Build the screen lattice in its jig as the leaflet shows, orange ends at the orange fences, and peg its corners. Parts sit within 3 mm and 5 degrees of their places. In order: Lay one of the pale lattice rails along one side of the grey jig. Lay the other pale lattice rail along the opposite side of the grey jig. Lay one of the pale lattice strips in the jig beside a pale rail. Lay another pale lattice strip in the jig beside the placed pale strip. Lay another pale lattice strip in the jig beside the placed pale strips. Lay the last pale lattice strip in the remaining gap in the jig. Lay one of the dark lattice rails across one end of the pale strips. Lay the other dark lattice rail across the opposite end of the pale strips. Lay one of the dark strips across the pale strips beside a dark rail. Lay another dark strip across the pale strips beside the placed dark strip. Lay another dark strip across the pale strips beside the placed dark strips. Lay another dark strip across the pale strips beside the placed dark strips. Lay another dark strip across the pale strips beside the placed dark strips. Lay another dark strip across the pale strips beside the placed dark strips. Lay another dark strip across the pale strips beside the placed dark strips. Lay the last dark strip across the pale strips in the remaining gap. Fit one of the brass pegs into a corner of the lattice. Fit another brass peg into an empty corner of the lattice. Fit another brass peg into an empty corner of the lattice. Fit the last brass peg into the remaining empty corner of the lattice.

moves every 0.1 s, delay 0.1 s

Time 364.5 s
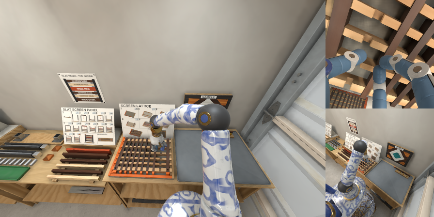C536 R494665358499600498401499516014t500472647i507504646m492504647e543554313

R563499474499526500500
R563500474499526499500
R565500474499526499500
R564500474499526499500
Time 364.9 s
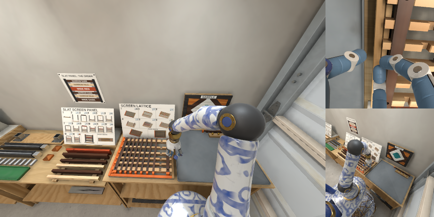C536 R520665347498600499414499551014t500472647i507504646m492504647e551545298

R565500474500526499500
R564500474500526499500e512491472
R563499474499526499500
R564499474499526500500
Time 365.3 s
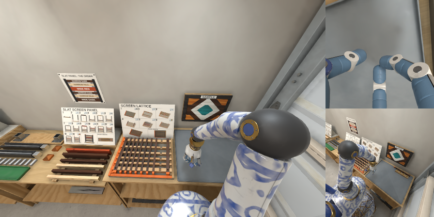C536 R548665337498600500439499579014t500472647i507504646m492504647e556540285

R564500475499525499500
R565504475499525499500
R564509475499525499500
R558517477500523498500
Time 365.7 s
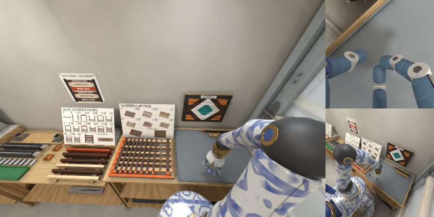C536 R578666325498600500477499597014t500472647i507504646m492504647e564539278

R550523480499520498500
R535520487499514499500
R519512493499507499500
R507505497500503498500
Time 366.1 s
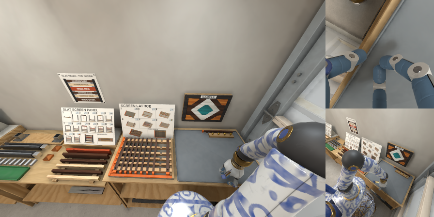C536 R595674318498600500501500600014t500472647i507504646m492504647e572543279

hold
hold
hold
R500502503
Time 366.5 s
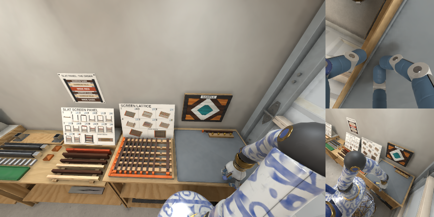C536 R597675317500600500504500600014t500472647i507504646m492504647e573543280

R500505505
R500509504
R500511502
R500510501
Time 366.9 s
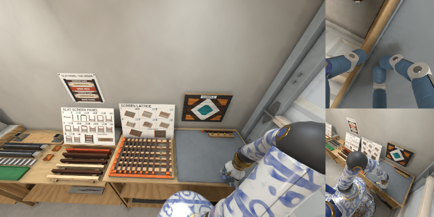C536 R597678318500600500504500600014t500472647i507504646m492504647e576545283

R500507500
R500503498
R499501494
R499500490
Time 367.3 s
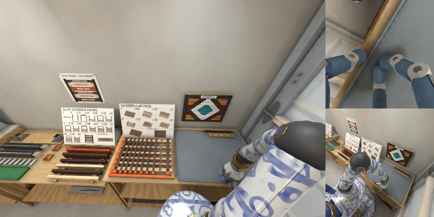C536 R597680318500600500504500600014t500472647i507504646m492504647e576546284

R500500488
R500499486
R500499486
R499500485i499495499m501495499
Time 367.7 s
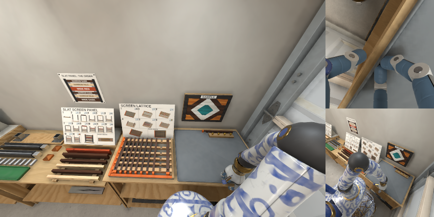C536 R597680314500600500504500600017t500472647i508507647m493507647e576545282

R499501485i498488498m501488498
R499501487i496485496m503485496
R500500492i495485495m504485494
R500499497i495486495m504487494
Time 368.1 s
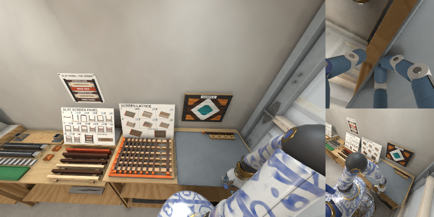C536 R597680309500600501504499600013t500471647i507502647m492502647e576544279

R500497500i496491495m505492494
hold
Ri501509502m500510503
Ri502514503m498514505
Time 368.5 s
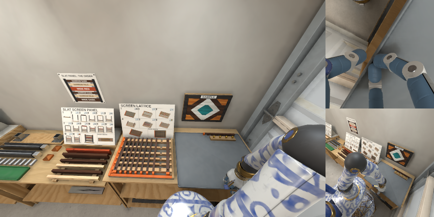C536 R597680309500600500504500600013t500471647i506496645m493496644e575544279

Ri501512502m500512503
R500499501i500503500m500502500
R500494501i499497499m501497499
R499488502
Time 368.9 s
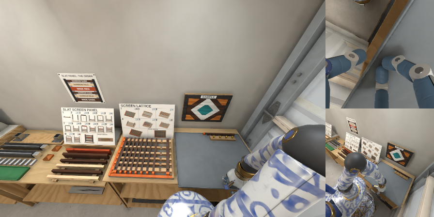C536 R597679309500600500504500600017t500471647i508507647m492507647e575543279

R498480510m501498499
R497475523
R495481542501500500500
R493490558502500501500
